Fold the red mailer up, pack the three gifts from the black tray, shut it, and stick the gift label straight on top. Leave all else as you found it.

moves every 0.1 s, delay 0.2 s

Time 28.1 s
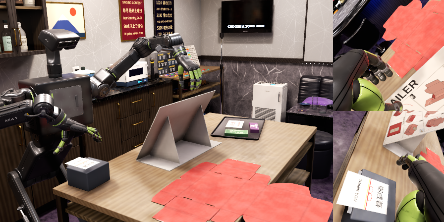C515 R408614551503600504576495565096t515464607i521630607m504631608r488631604l470622587e318583523 L515573625500600500437500578046t515484624i521423625m504422625r488422622l473420609e463534710

R486488491499517501500
R486487491500517501500
R486488491500517501500
R486488491499517501500
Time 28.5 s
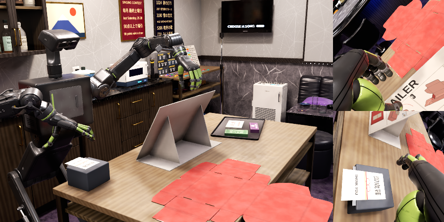C515 R402609548503600502590497543096t515464607i521630607m504631608r488631604l470623586e308580525 L515573625500600500437500577046t515484624i521423625m504422625r488422622l473420609e463534710

R486489491499516501500
R487489492499515501500
R490491494499512501500
R493494496499508501500
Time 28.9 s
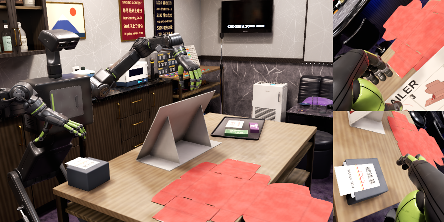C515 R396604544501600501598498519096t515464607i521630607m504631608r488631604l470623586e301578528 L515573625500600500437500577046t515484624i521423625m504422625r488422622l473420609e463534710

R496496498500504501500
hold
R500499501500500500500
hold
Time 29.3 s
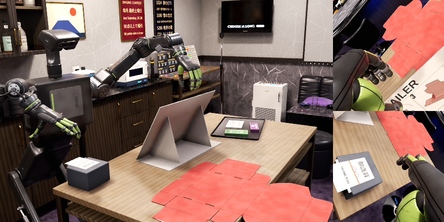C515 R393601541500600500600500505096t515464607i521630607m504631608r488631604l470623586e298577529 L515573625500600500437500577046t515484624i521423625m504422625r488422622l473420609e463534710

hold
Rt516510507i501502499m500501501
Rt548539510i503507496m500506501r499502499l499502497
Rt565573497i504510493m500516498r497507498l496501499
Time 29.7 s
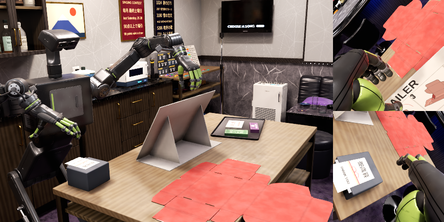C515 R393601542500600500600500505096t515464607i521630607m504631608r488631604l470623586e298577529 L515573625500600500437500577046t515484624i521423625m504422625r488422622l473420609e463534710

Rt551599475i505511491m500520493r496509497l493500500
Rt505602460m500512496r496508496l491501499
R499499500t478572468l494499501
Rt475536483i500500499m500500501r499502499l496501498
